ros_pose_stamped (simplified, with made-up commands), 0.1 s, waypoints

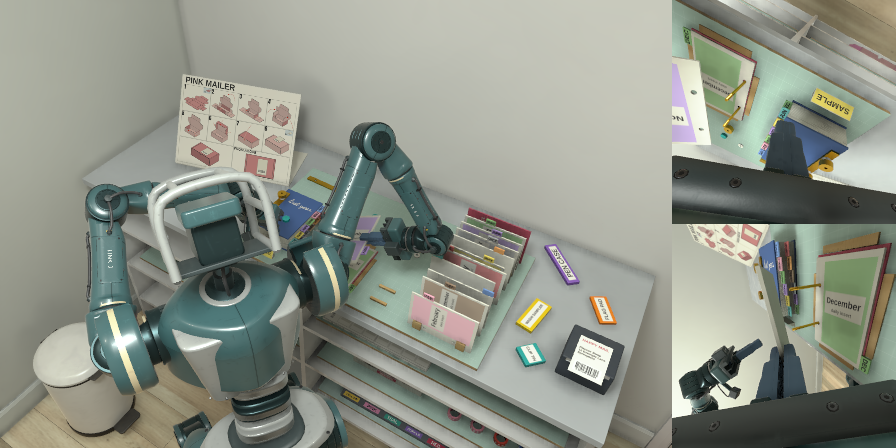R 186 -421 156, 75 53 -40, -26 -31 -91, 3. L 332 -222 147, 9 -41 -91, 76 62 -20, 0. Base. Camera -722 157 1233, 64 -34 -69, -47 -88 1
right_pose: {position: {x: 0.1861, y: -0.4209, z: 0.1555}, orientation: {x: -0.761, y: 0.344, z: -0.276, w: 0.475}}
right_gripper: {position: 0.0028}
left_pose: {position: {x: 0.3319, y: -0.2221, z: 0.1472}, orientation: {x: 0.403, y: 0.889, z: -0.172, w: 0.130}}
left_gripper: {position: 0.0000}
base: {forward: 0.0000, left: 0.0000, turn_left: 0.000}

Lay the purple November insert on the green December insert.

right_pose: {position: {x: 0.1910, y: -0.4187, z: 0.1441}, orientation: {x: -0.734, y: 0.371, z: -0.288, w: 0.491}}
right_gripper: {position: 0.0000}
left_pose: {position: {x: 0.3314, y: -0.2222, z: 0.1463}, orientation: {x: 0.403, y: 0.889, z: -0.172, w: 0.130}}
base: {forward: -0.0001, left: 0.0001, turn_left: 0.000}
